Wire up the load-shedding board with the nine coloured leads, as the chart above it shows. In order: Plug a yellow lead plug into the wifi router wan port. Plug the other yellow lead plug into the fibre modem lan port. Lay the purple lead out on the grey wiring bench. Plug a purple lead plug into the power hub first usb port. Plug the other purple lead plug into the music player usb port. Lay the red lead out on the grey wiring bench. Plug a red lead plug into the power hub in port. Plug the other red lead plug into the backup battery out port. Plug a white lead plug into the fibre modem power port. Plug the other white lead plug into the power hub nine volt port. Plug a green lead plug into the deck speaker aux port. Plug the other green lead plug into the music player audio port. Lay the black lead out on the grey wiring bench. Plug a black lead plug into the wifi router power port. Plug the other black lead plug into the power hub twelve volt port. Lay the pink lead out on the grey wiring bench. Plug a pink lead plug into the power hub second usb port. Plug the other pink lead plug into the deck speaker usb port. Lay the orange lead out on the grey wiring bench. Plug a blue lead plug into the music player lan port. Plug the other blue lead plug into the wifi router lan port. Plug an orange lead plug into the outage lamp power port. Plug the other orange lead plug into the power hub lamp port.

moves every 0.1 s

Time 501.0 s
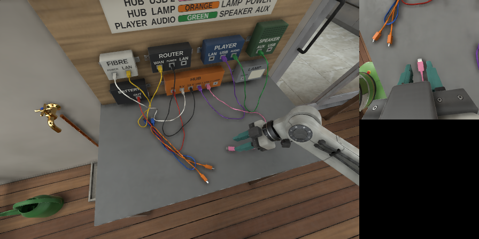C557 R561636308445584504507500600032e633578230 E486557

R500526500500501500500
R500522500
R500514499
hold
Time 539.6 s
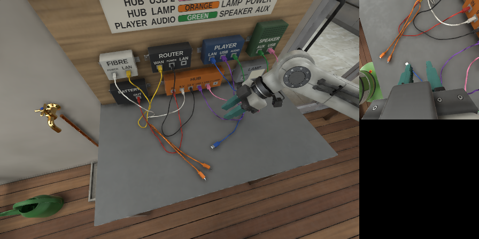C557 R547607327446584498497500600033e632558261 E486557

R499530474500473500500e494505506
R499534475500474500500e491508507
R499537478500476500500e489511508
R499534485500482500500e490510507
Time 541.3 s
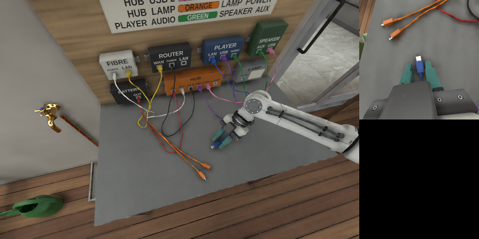C557 R546645313454584470445500584030e622572264 E486557

hold
hold
R500500500500499500470
hold
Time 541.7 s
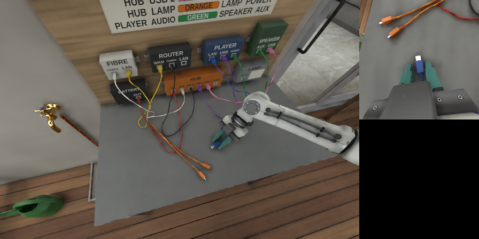C557 R546646313455584470445500583030e622572264 E486557

R500499500500500500500
hold
hold
hold
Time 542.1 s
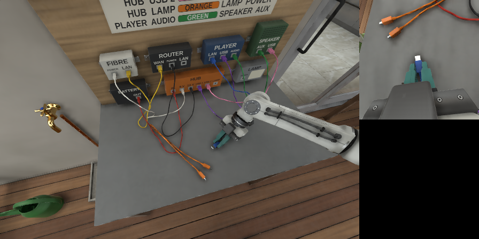C557 R546646313454584470445500583015e622572264 E486557

hold
hold
R499484501500501500500e505490503
R498467502500503500500
R495455506500512500500
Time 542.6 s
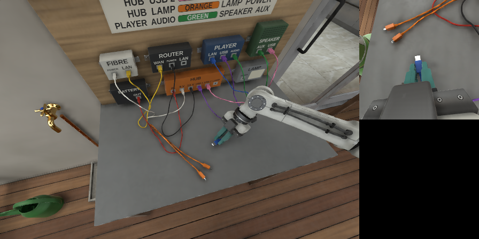C557 R545637314454584472448500586015e624568265 E486557

R491454509499521500500
R489456513500526500500
R487462515500527501500
R485467516500527501500e505497495
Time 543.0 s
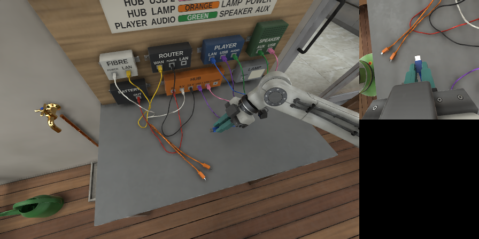C557 R541621318447584488478500598015e629565261 E486557

R484470517500527501500e502498499
R483473518500527501500
R483476519500528501500
R482479519500528500500
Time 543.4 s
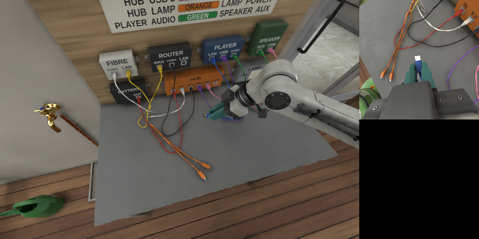C557 R534609326446584510518500598015e628566261 E486557

R482480520500527500500
R482481522500527501500
R483483524500528501500
R483485526501528500500
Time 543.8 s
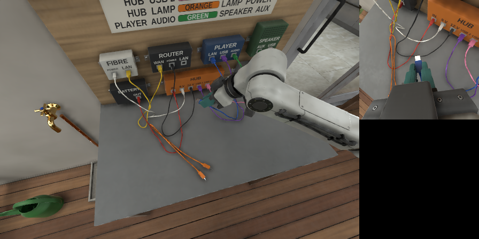C557 R526601337455583532559501581015e621570267 E486557

R484486527501528500500
R484487530500527500500
R484488533500527500500e466498530
R484490537501528500500e463494532
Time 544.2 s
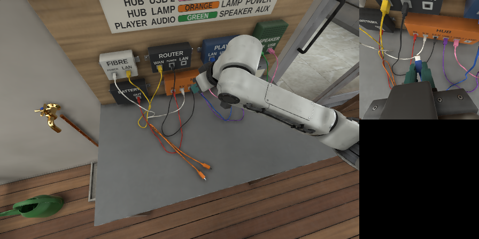C557 R519596350471583547585500552015e608572279 E486557

R484491540501527500500
R484493543500522500500
R486494544500516500500
R489496539501509500500e474485521
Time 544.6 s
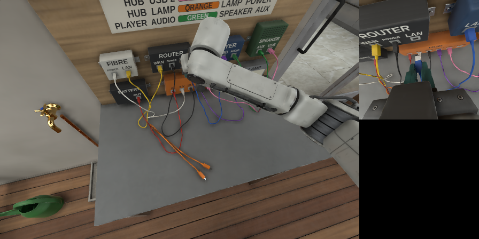C557 R513593366485583553596501527015e592569291 E486557

R492498530
R496499517
R499500506
hold
